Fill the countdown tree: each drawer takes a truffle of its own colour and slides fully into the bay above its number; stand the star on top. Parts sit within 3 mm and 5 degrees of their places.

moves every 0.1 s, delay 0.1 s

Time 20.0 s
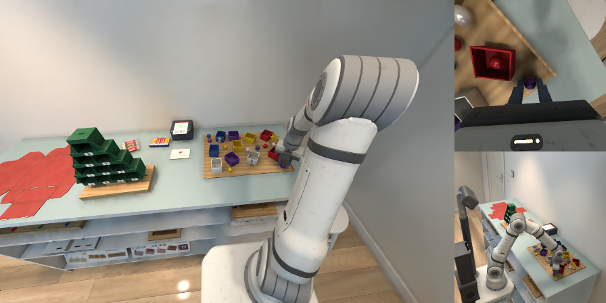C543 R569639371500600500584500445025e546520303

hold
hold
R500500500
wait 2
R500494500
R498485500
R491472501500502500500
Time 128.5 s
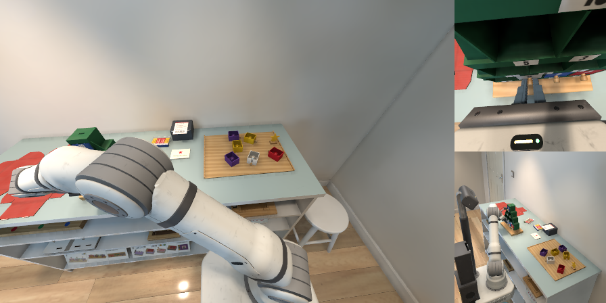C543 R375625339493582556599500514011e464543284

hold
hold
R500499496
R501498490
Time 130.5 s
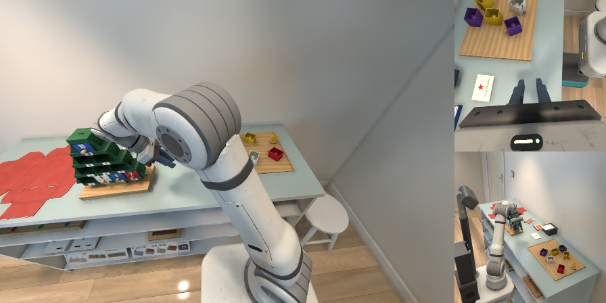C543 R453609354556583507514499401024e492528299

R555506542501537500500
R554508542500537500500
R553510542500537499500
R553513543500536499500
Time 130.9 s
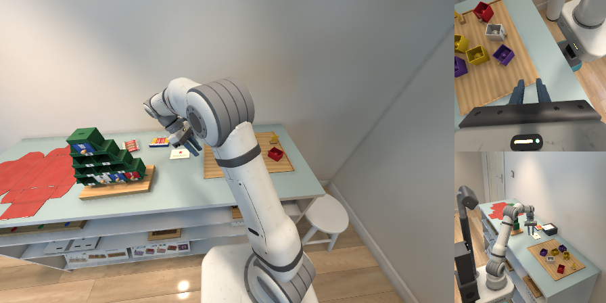C543 R475612370551583478462499407024e499532315

R551514541501534499500
R547516538501531500500
R537516531501525500500
R525517521500517500500
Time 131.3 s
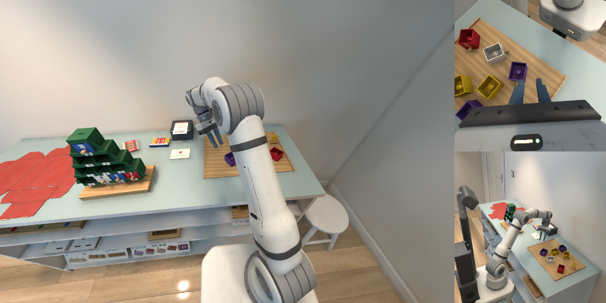C543 R495618386536583458424500434024e508540330

R513514511500509500500
R505510504500504500500
R501504501
hold
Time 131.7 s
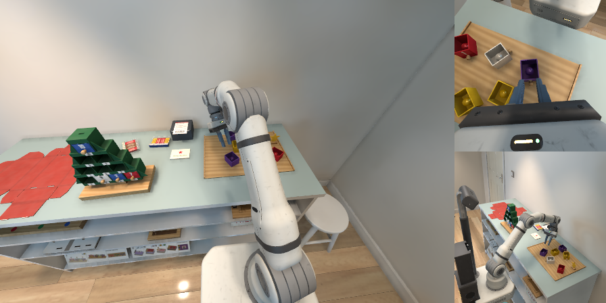C543 R500623390531583453417499445024e511543334

hold
hold
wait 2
R500504500
R501511500
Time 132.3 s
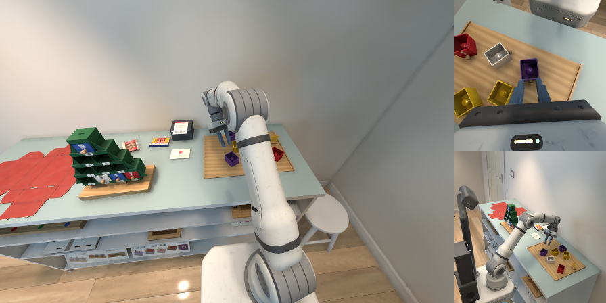C543 R500623390531583453417499444024e510543335

R501524500500499500500
R500534500
R500536499
R501531499
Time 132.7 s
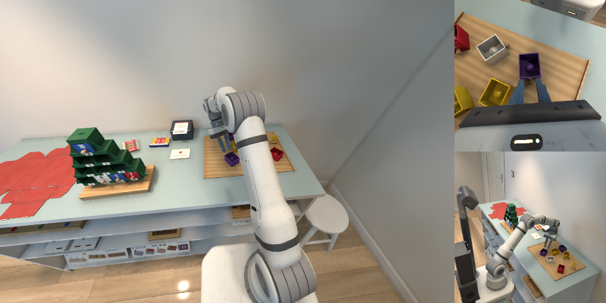C543 R501635390531583453417499444024e509546337

R502519499
R501508499
hold
R500500499
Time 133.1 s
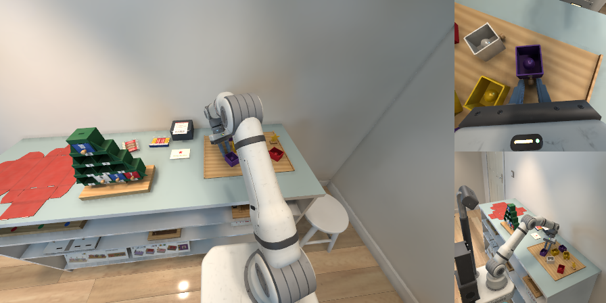C543 R501640390531583453417499444024e509548339

R500500500501500500476
hold
hold
hold
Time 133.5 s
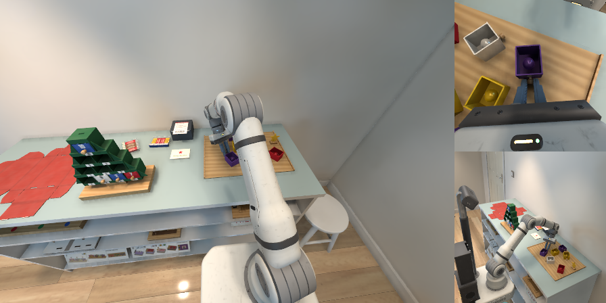C543 R501640390531583454417500444012e509547339

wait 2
R500495499
R499488499
R496478496500497500500
R491471492500493500500
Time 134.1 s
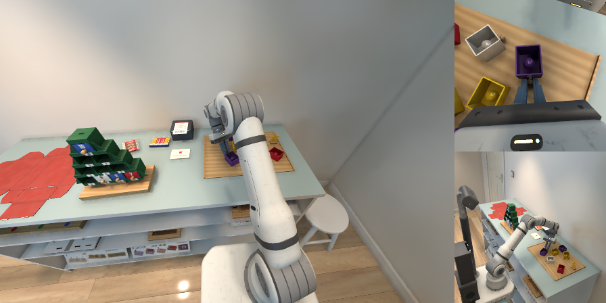C543 R501637390531583454417500443011e509546337

R480468483499486499500
R470470474499479499500
R460475465500471500500
R454479460500467500500
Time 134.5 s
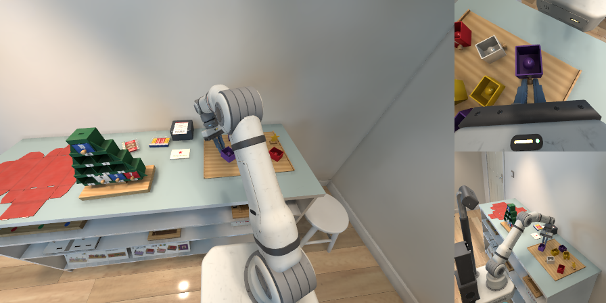C543 R492625382541583462432500426011e503537325

R452483458500466500500
R451486458499465500500
R452489457499465500500
R452490456500465500500
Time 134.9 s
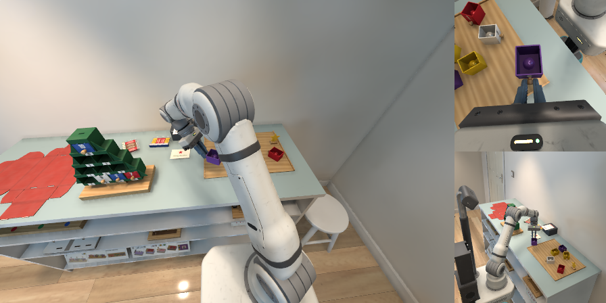C543 R472619366555583486475500403011e495530308

R452493456500465501500
R453495456500465501500
R453497455500465500500
R452499455500465500500
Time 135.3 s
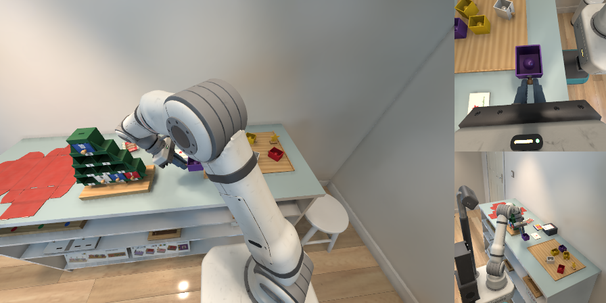C543 R453616348554583514524500403011e490526292

R451498457499465500500
R450498460499465500500
R447497464499465500500
R445497467500465501500
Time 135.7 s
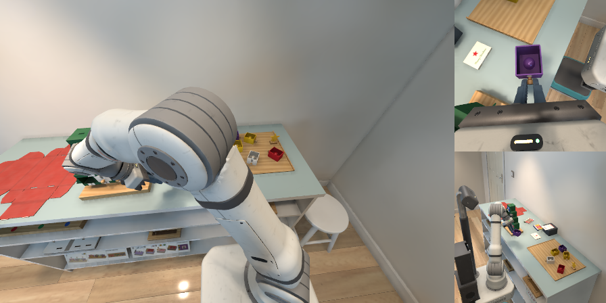C543 R433615331542583538567500426011e487525281

R443495470500464501500
R442494474500464501500
R441493479500465500500
R441493484500467500500
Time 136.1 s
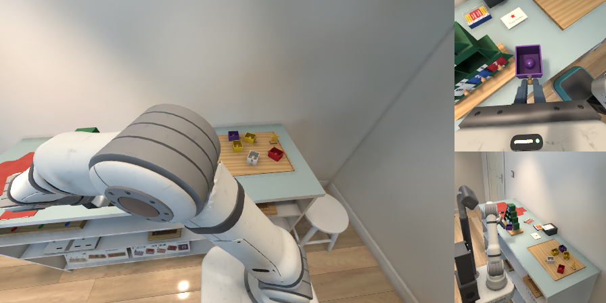C543 R410613320519583553594500467011e482527274

R446494490499470501500
R454496497499474501500
R466498509500481501500
R476500517500488500500
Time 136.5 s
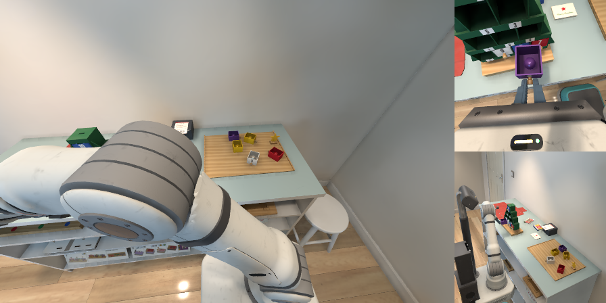C543 R389611316497583556600499506011e477530273

R487500519
R495500516500498501500
R499500509
R500500505
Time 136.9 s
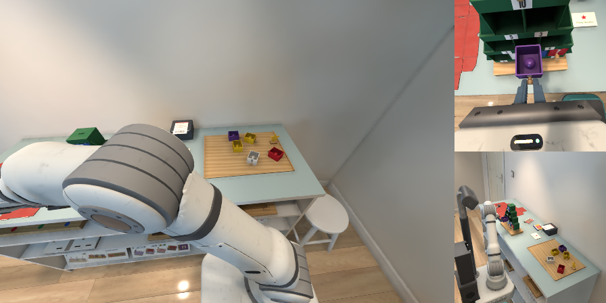C543 R384611322492583555599500514011e476531276

hold
hold
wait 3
R500499501
R500499503499500499500
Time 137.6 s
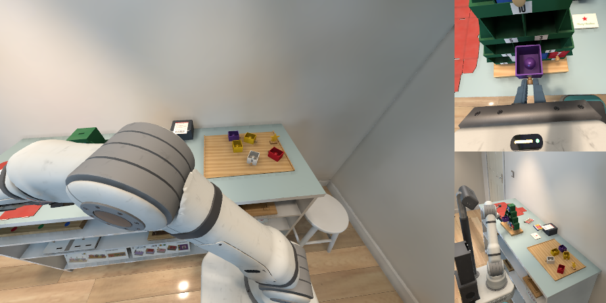C543 R384611323492583556599500514011e476531276

R500500505499499498500
R499500506
R499500506
hold
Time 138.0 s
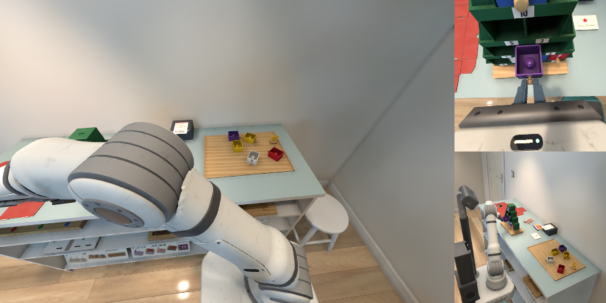C543 R384611325493583555599499515011e475532277

R500500502
hold
hold
R500500504
R499501508
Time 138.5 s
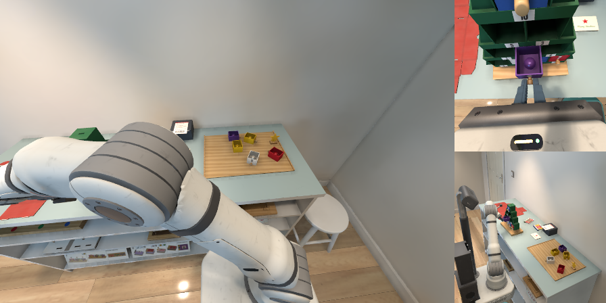C543 R384611326493583555599499515011e475532277

R498501517
R497501524
R496500527
R496499526
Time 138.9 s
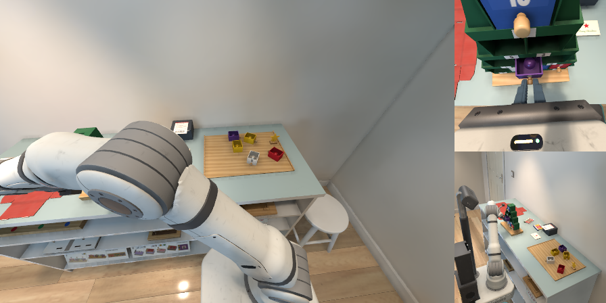C543 R383612334493584555599498515011e473534281

R497499519
R499500511
R499500504
R500499501
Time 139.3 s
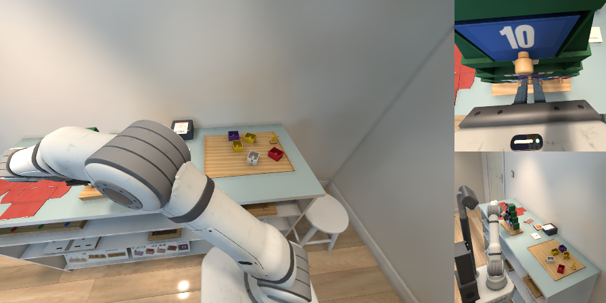C543 R382612340493583555599499515011e472535284

hold
hold
R500500500500500500513
hold
hold
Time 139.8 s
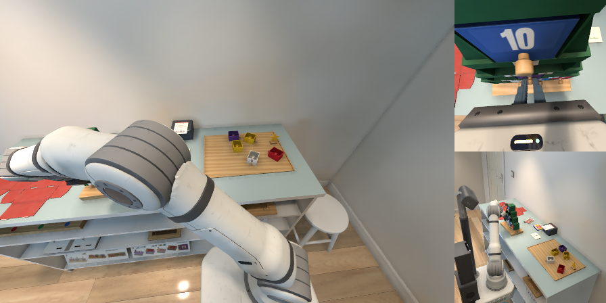C543 R382612340493584554599499515013e472535284

hold
hold
hold
R501499497
R502498491
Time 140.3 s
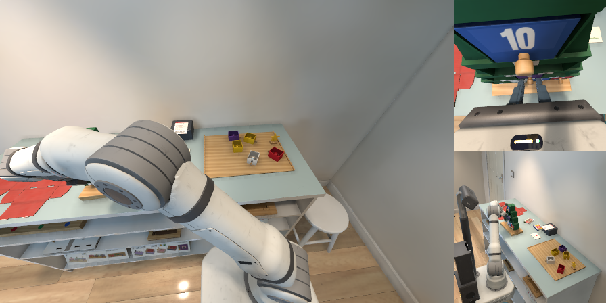C543 R382612340493584555599498515024e472535283

R509497485500501501500
R521496480500502500500
R539497485500504500500
R556499495501506500500
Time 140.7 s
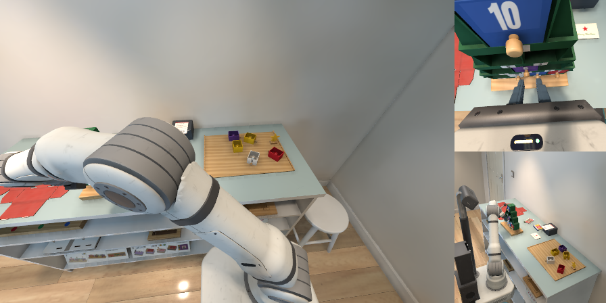C543 R388611333494583555599499513024e479530280

R568502507500507500500
R572503514500507500500
R571503517500508500500
R571504519500508500500
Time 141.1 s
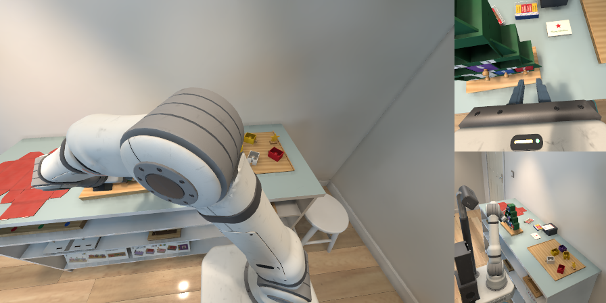C543 R414611336498583556600500504024e497520278

R570504521500508499500
R571504523500508499500
R569503524500508500500
R569503524500508500500
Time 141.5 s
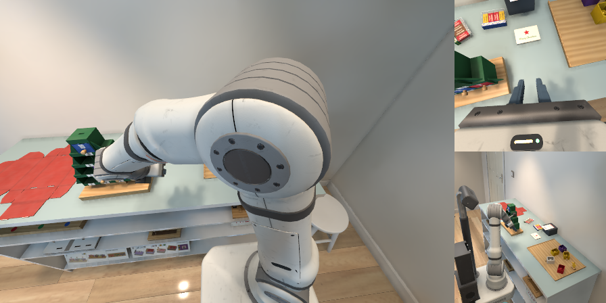C543 R442613344504583555600500493024e514515277

R569503525500508500500
R569504526500508499500
R569504526500508499500
R569503525501508499500
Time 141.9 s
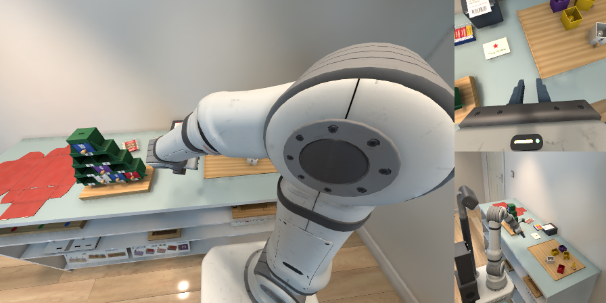C543 R470615354510583554598500483024e525513273

R569503524501508500500
R570503524501508500500
R570503524500508499500
R570504523500508499500
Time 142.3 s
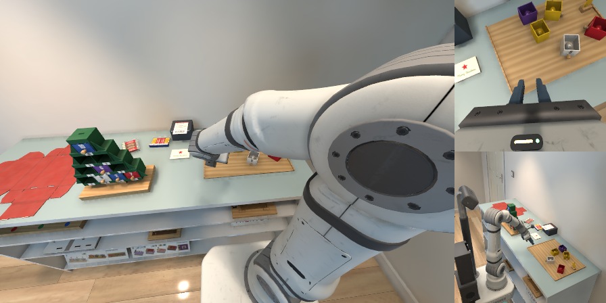C543 R498616363515583554596501472024e532512269

R567505522501507499500
R562507520501507499500
R549509516501506499500
R531512511
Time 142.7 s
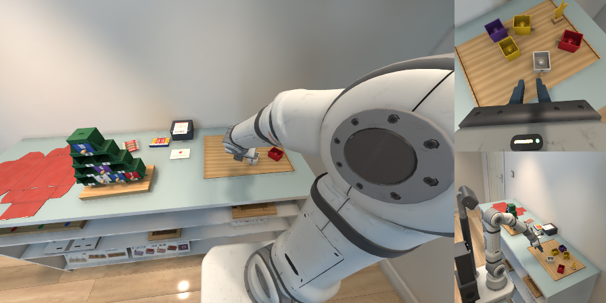C543 R524619371520583552593500463024e532512271

R515511506
R506507503
R502502502500501500500
R500500501
